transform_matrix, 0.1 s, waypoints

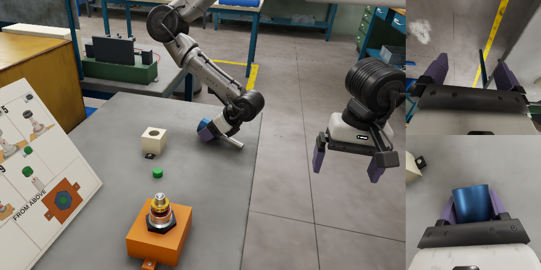R 162 -358 824, -21 -65 -73, -95 31 0, 57. L 447 -35 968, 0 0 -100, 0 -100 0, 94. Camera 960 -215 1319, -83 -17 -53, -23 97 4
right matrix: -0.226 -0.952 -0.206 0.162 -0.696 0.306 -0.650 -0.358 0.682 -0.003 -0.732 0.824; gripper: 0.057
left matrix: 1.000 0.001 0.000 0.447 0.001 -1.000 0.000 -0.035 0.000 0.000 -1.000 0.968; gripper: 0.094

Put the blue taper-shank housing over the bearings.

right matrix: -0.234 -0.948 -0.215 0.162 -0.697 0.318 -0.643 -0.358 0.678 -0.001 -0.735 0.839; gripper: 0.047
left matrix: 1.000 0.001 0.000 0.447 0.001 -1.000 0.000 -0.035 0.000 0.000 -1.000 0.967
